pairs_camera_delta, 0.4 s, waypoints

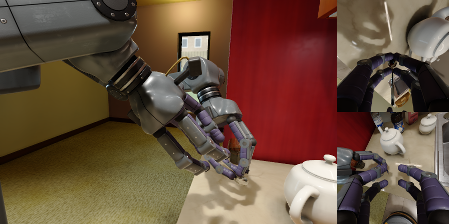R 77 70 368, 69 65 32, -4 48 -88, 26, tips 22 -23 176, 22 23 176, -22 23 176, -22 -23 176. L 162 134 464, 28 91 -31, 76 -41 -51, 0, tips 22 9 176, 22 -7 176, -22 -11 177, -22 9 176. Camera 314, 1 -98 -21

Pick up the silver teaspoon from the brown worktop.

R: position x=+0 y=+0 z=+0 grip=+1 thumb thumb_x=+0 thumb_y=+0 thumb_z=+1 index index_x=+0 index_y=+0 index_z=+0 middle middle_x=+0 middle_y=+0 middle_z=+0 ring ring_x=+0 ring_y=+0 ring_z=+0 | L: position x=-15 y=+7 z=-22 rotation rx=-10.9 ry=-8.2 rz=+4.1 grip=+1 thumb thumb_x=+0 thumb_y=-3 thumb_z=-1 index index_x=+0 index_y=+3 index_z=-1 middle middle_x=+0 middle_y=+6 middle_z=-2 ring ring_x=+0 ring_y=-5 ring_z=-2
